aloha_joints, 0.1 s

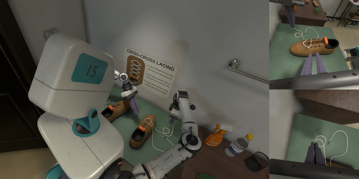R joints 92 18 -93 59 -89 89 -67, 600 -150 89, 3 -4 -100, -95 -30 -2, 4. L joints 99 45 -107 99 -47 53 143, 451 54 128, -10 -67 -73, -94 -18 29, 15. Torso joints 300. Base. Camera -52 -315 924, 56 46 -68, 70 -71 9
[1.730, 0.791, -1.867, 1.725, -0.826, 0.920, 2.490, 0.12, 1.606, 0.318, -1.631, 1.021, -1.562, 1.548, -1.170, 0.03, 0.300, 0.000, 0.000, 0.000]

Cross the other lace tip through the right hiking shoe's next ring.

[1.727, 0.783, -1.869, 1.724, -0.830, 0.910, 2.494, 0.12, 1.693, 0.379, -1.662, 1.261, -1.516, 1.591, -1.083, 0.00, 0.297, 0.000, 0.000, 0.001]
